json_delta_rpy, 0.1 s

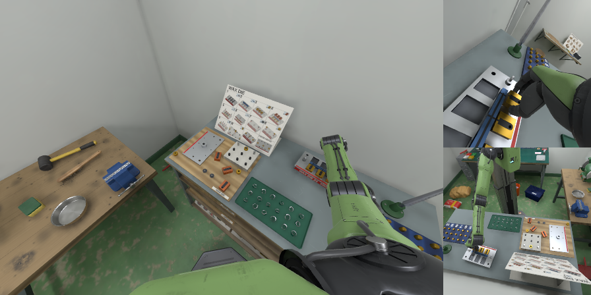R 392 -616 56, 0 -1 -100, -79 -61 0, 29, tips 15 24 124, 23 68 125, 6 68 125, -10 43 55. Base. Camera 126 -13 722, 63 -10 -77, -15 -99 0

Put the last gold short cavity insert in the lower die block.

{"arm": {"position": {"x": 0.0, "y": -0.4, "z": -1.8}, "grip": 0.15}}
